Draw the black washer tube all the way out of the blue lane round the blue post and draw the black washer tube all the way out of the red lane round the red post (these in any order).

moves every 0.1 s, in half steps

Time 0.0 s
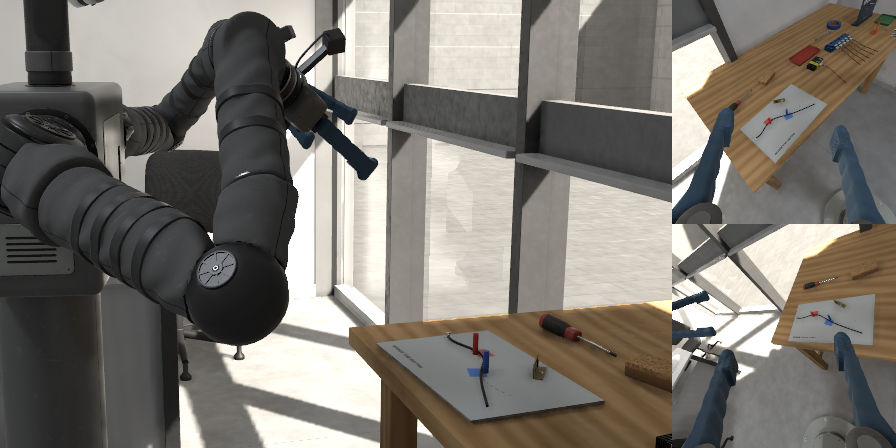C511 R499535571543551574564541435124e475558461 L498536649575556466446523419124e407543730

R500500500500500500460
R513512506496498499460
R532528513490494497460
R557552525484488496500
R576572534479484495460
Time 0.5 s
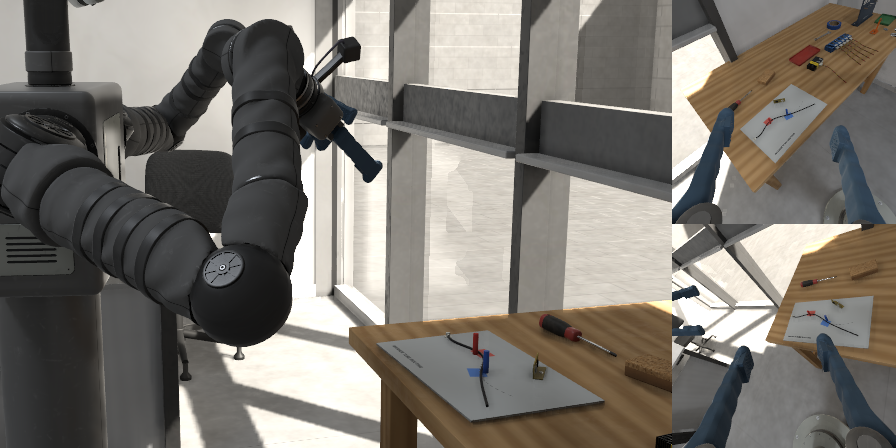C511 R505540573541555573567536435084e476558462 L498536649575556466446523419124e407543730

R589588540475482494460
R595594543475480494460
R597598543475480494460
R595600543475478494500
R593602542473478492469
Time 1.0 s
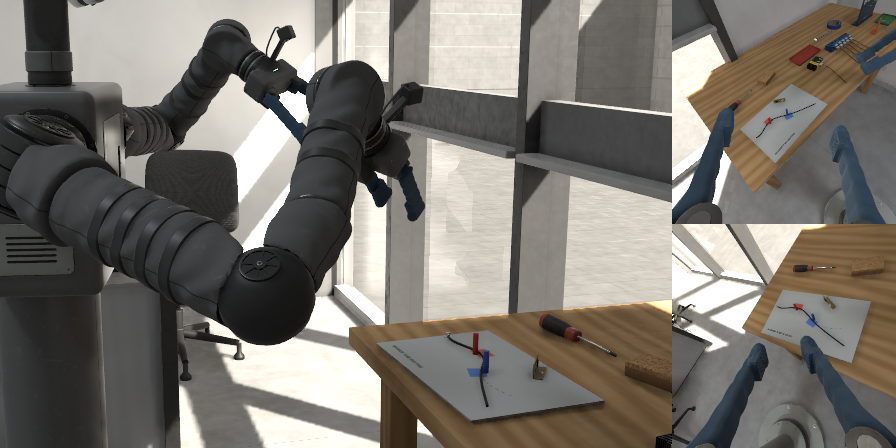C511 R525560582532566568578522441044e481561470 L498536649575556466446523419124e407543730

R593604542475476492500
R588604544475476494500
R586606544477476494500
R582610543477476494500
R580612543477476494500e530508579
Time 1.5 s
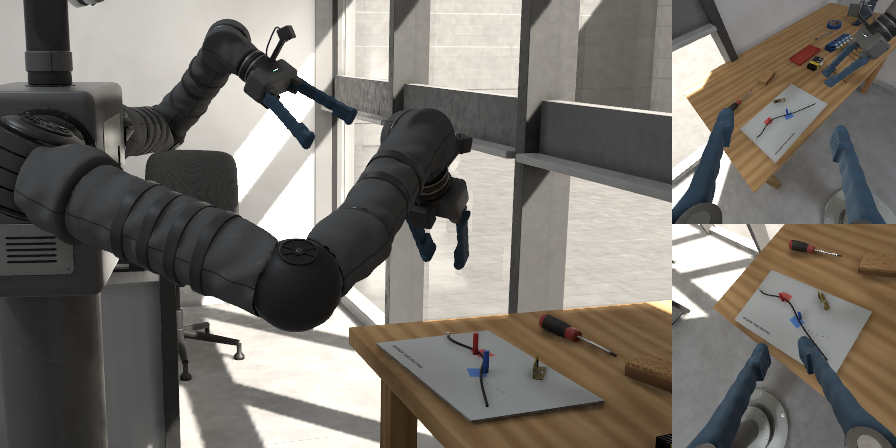C511 R543582591523577560588510454037e488562483 L498536649575556466446523419124e407543730

R577614542477474494500e529508587
R570618543476474496500
R560624542478474497500
R553626540478472497500
R541620537480474497500
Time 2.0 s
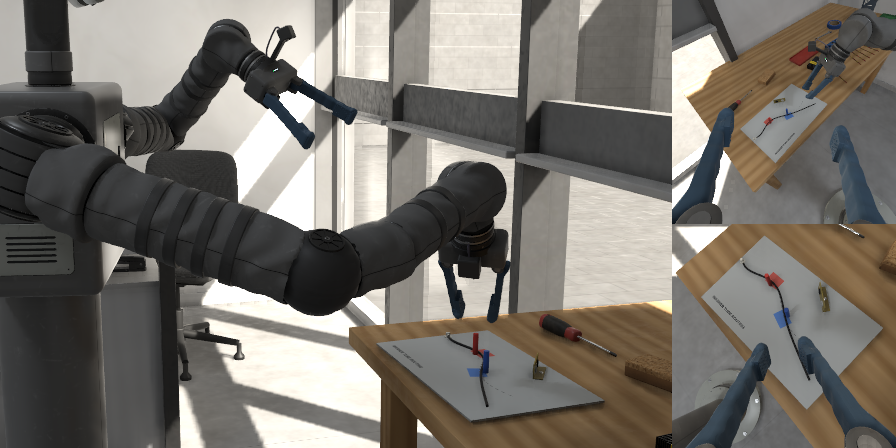C511 R556607600513585551596502472037e493563502 L498536649575556466446523419124e407543730

R528604531484478498500
R515576521488486498500
hold
hold
R500504502
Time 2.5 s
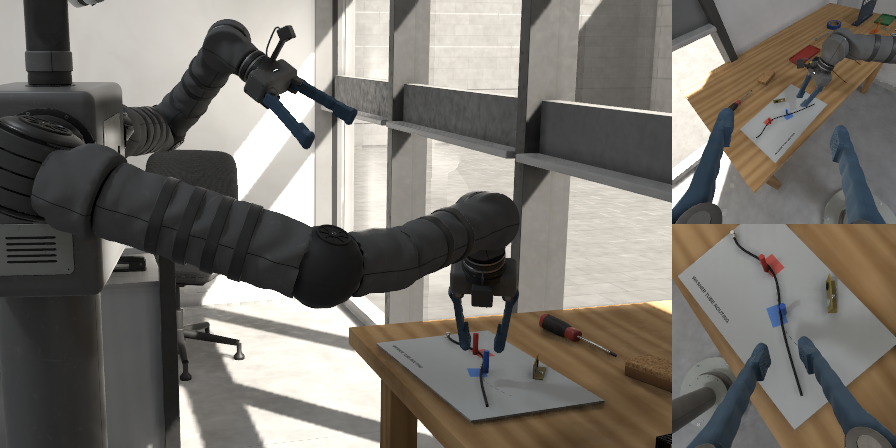C511 R559619603509588546598500480037e495564513 L498536649575556466446523419124e407543730

hold
hold
R504530511500498500500
R507562519
R508584526
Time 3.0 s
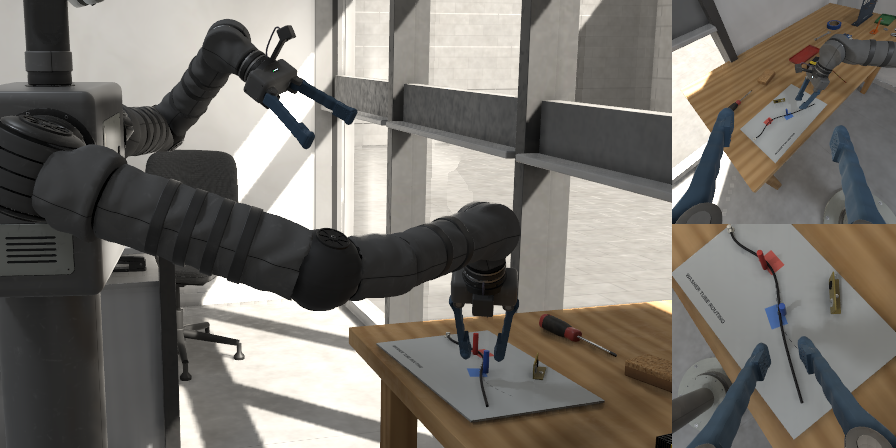C511 R560625605509589546598500480037e494566516 L498536649575556466446523419124e407543730

R507584523
R504566517
R502544510
R501522506
R502510502
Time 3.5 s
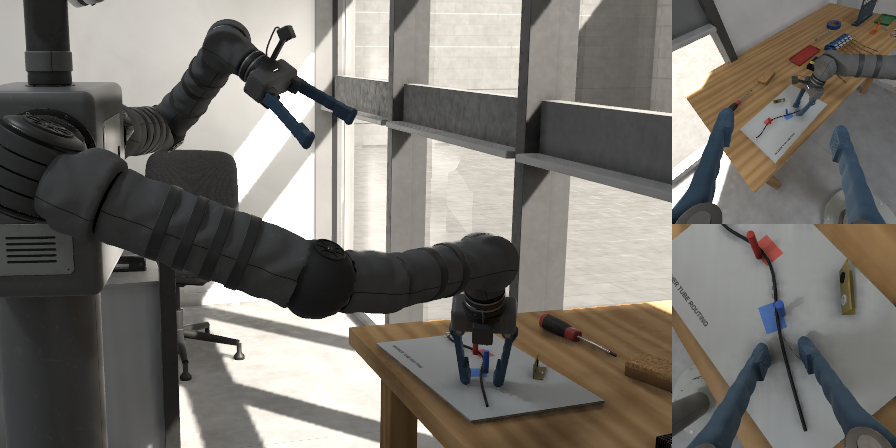C511 R561636608509588546598500480037e492571523 L498536649575556466446523419124e407543730

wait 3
R500506500500500500490
R500508500500500500490
R500508500500500500490
R500510500
R500510500502500500473
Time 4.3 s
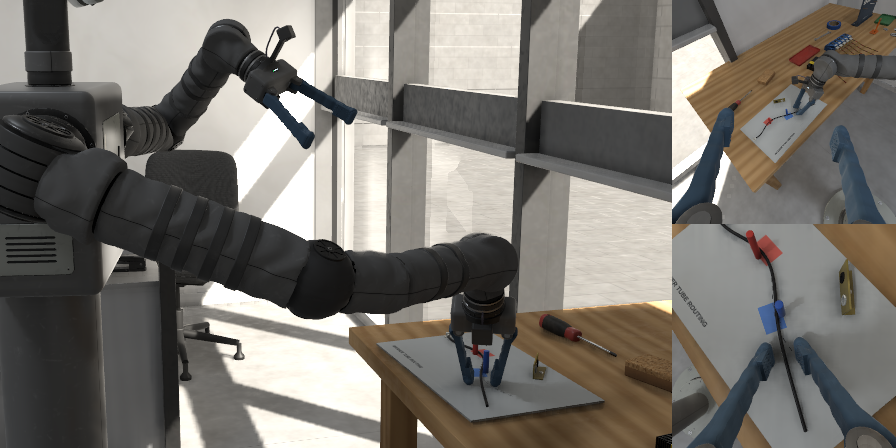C511 R561636608509588546598500480027e492571523 L498536649575556466446523419124e407543730

hold
hold
R500506500
R500488500
R500464502
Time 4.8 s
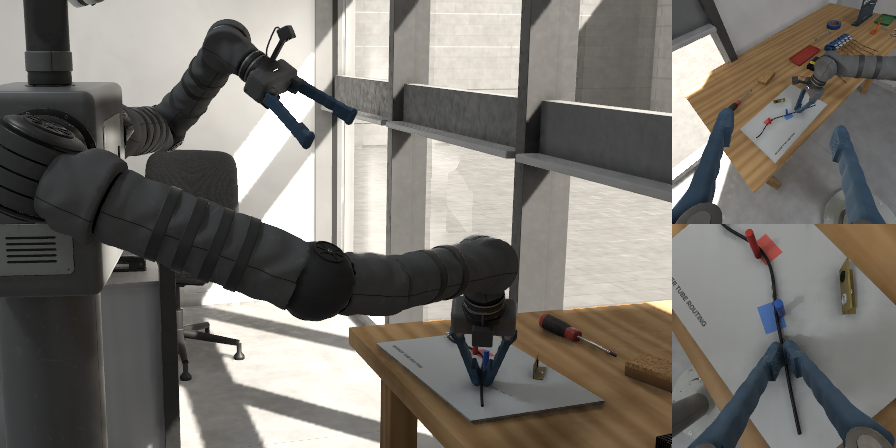C511 R560636608509588546598500480000e492571523 L498536649575556466446523419124e407543730

R501430506500500500500e511474492
R500406514
R496388526500502500500
R493378535
R489376549500504500500
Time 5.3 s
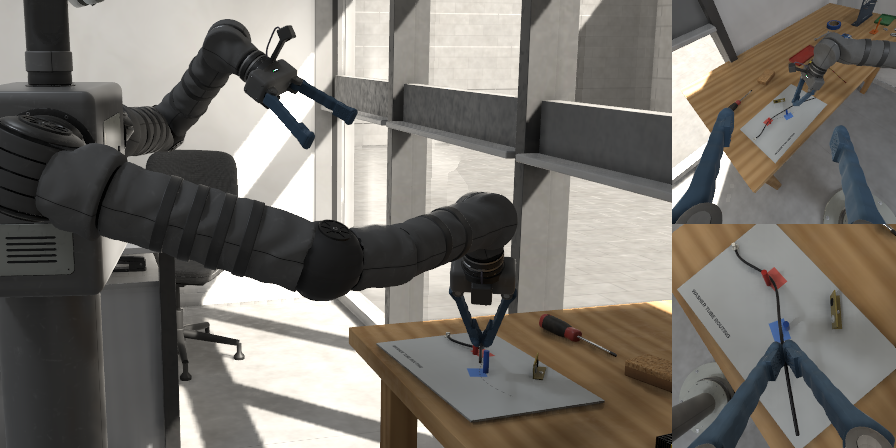C511 R560618611510588546598500479000e495563522 L498536649575556466446523419124e407543730

R487378561500506502500
R479386572500510502500
R472396575498512502500
R461418569498516500500
R457440556500516500500e500478528
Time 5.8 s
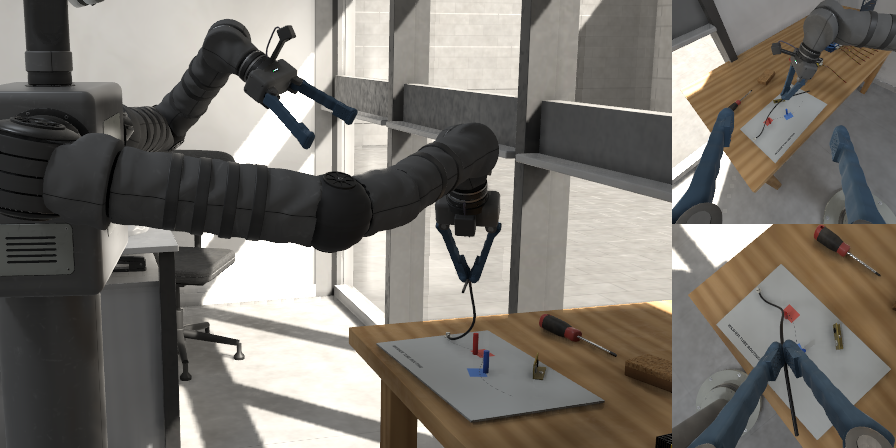C511 R556595625513589545596500472000e498550530 L498536649575556466446523419124e407543730

R467468533500514500500
R481484517
hold
hold
hold
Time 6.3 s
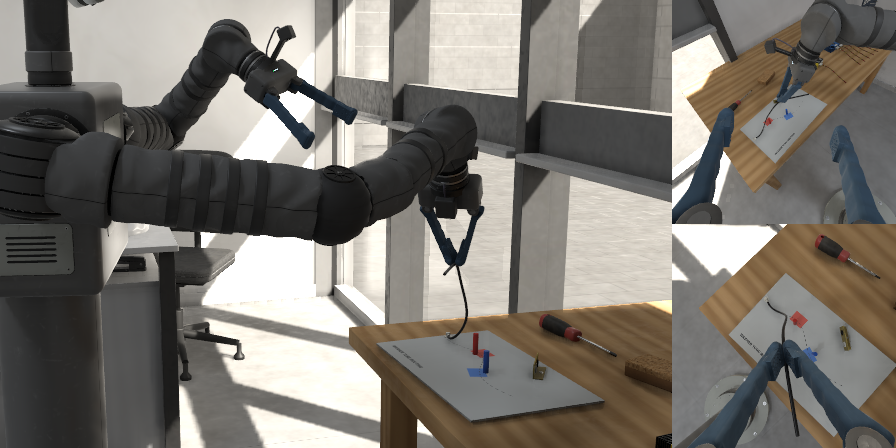C511 R551590630516589544594500466000e497549532 L498536649575556466446523419124e407543730

R479508493500506500500
R460520484500514500500
R447544466498520502500
R449566450498522502500
R459584437500520502500
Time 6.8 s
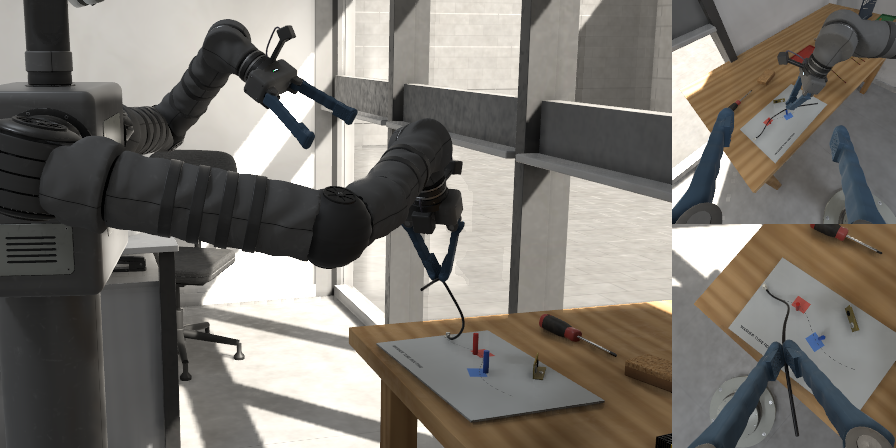C511 R543598624520589541590500456000e497554524 L498536649575556465446523419124e407543730

R471596435500516502500
R483602439500512502500
R490608446498510500500e475570452
R495614453498508500500
R498614463
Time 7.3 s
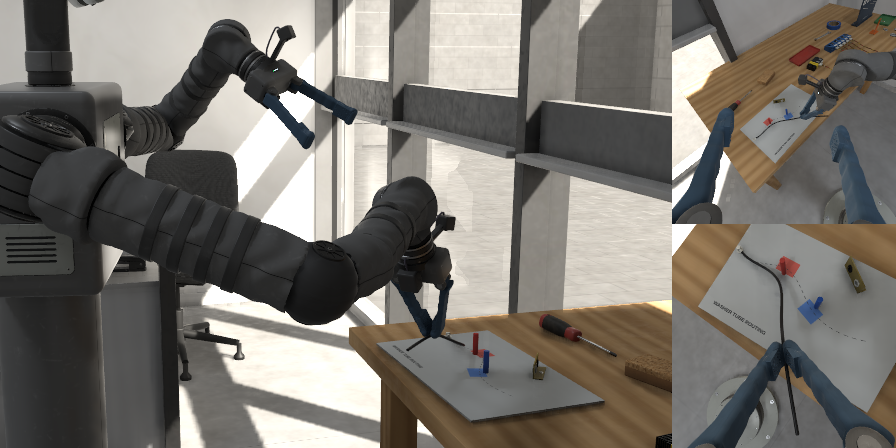C511 R540620612524589539586500449000e493569511 L498536649575556465446523419124e407543730

R500606474500504500500
R500590484
R500566490
R499544494
R500524498
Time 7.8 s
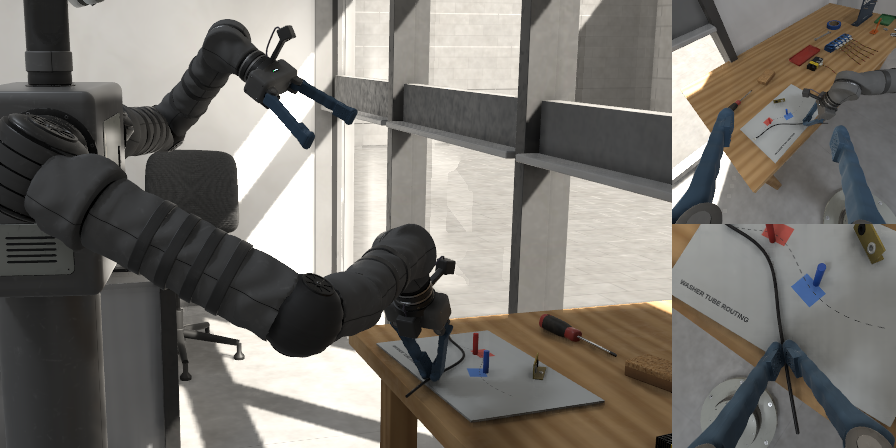C511 R540635609524589539585500448000e488578509 L498536649575556466446523419124e407543730

hold
hold
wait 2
R500500500500500500540
R500500500500500500540
R500500500500500500540
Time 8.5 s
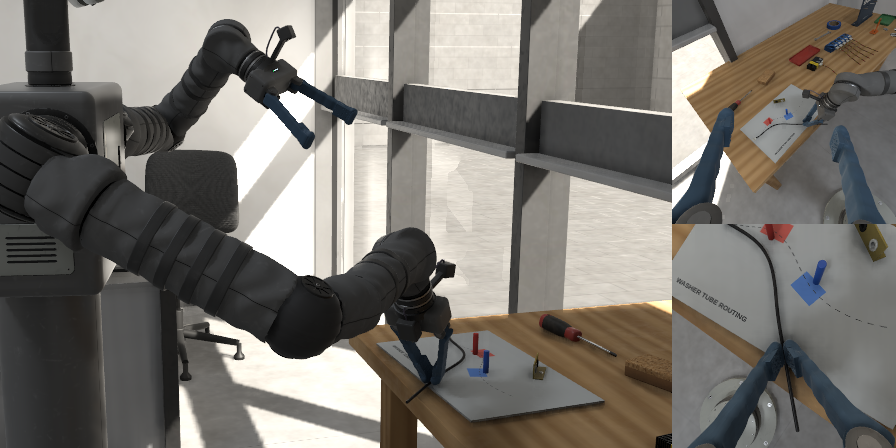C511 R540636609524589539585500448007e488579509 L498536649575556466446523419124e407543730

R500500500500500500537
hold
hold
R500490498
R499464496
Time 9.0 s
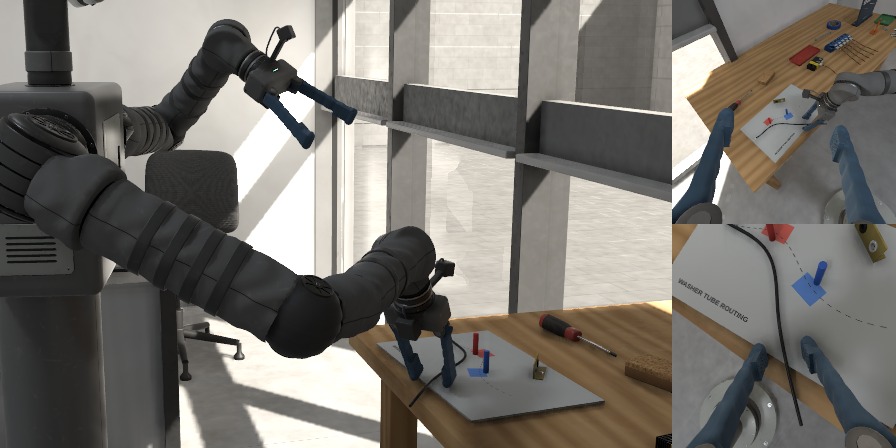C511 R540636609524589539585500448044e488578509 L498536649575556466446523419124e407543730

R495430491
R490400484
R486384476
R480376469
R477384464e514442462
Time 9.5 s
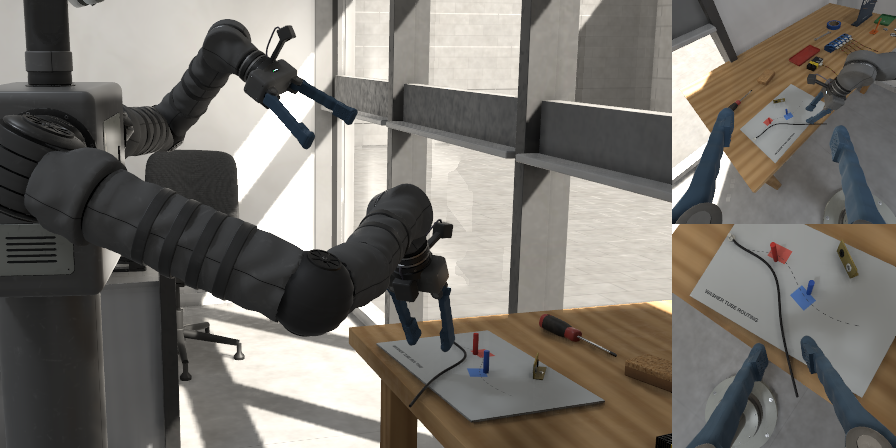C511 R538616606525589539585499447044e492568503 L498536649575556465446523419124e407543730

R477400466e509452465
R482428473
hold
R495484493
hold
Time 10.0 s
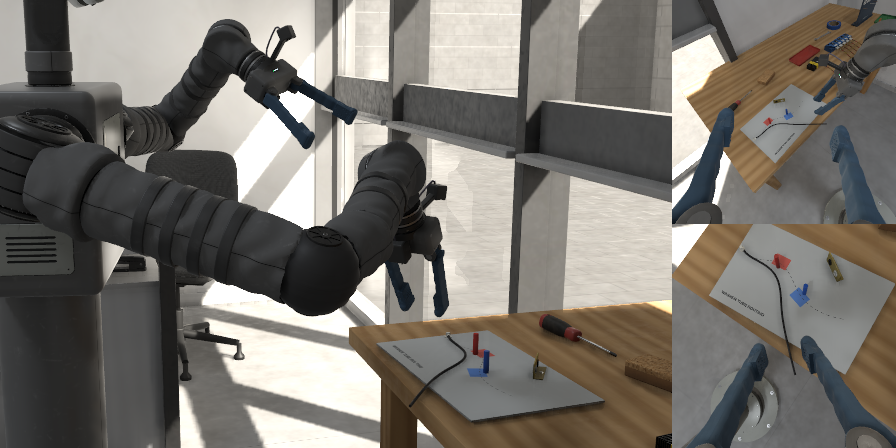C511 R535603601524589539585500448044e493562498 L498536649575556466446523419124e407543730

hold
hold
hold
hold
hold
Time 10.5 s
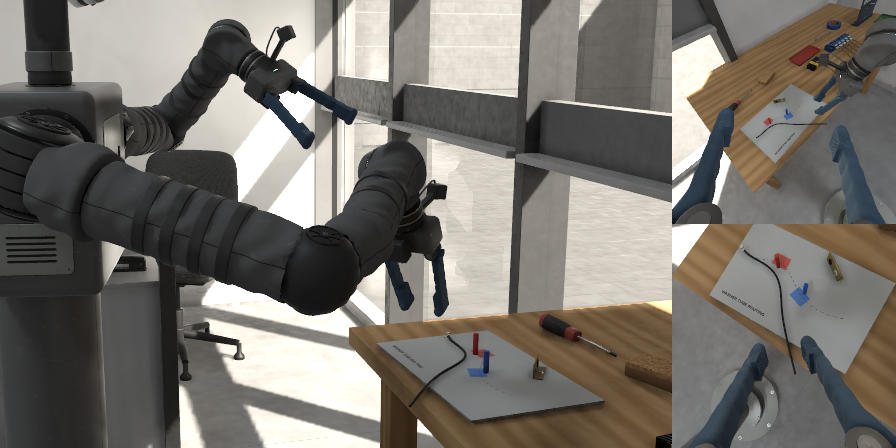C511 R535602600524589539585500448044e493561498 L498536649575556466446523419124e407543730

hold
hold
hold
hold
hold
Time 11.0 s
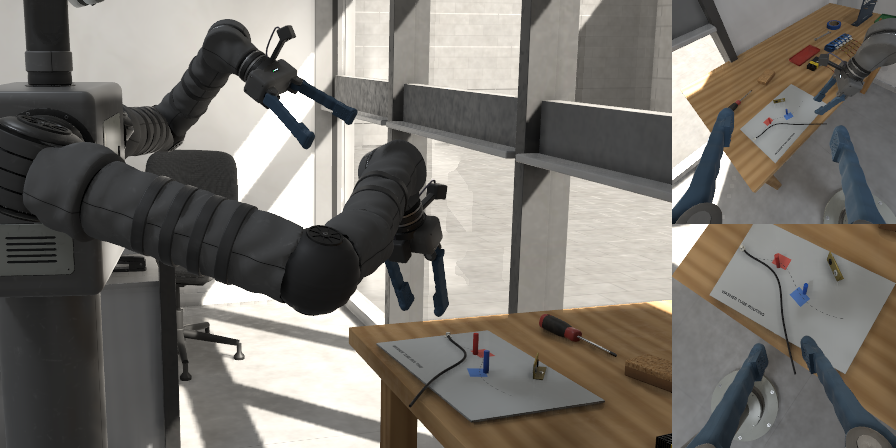C511 R535602600524589539585500448044e493561498 L498536649575556466446523419124e407543730

done
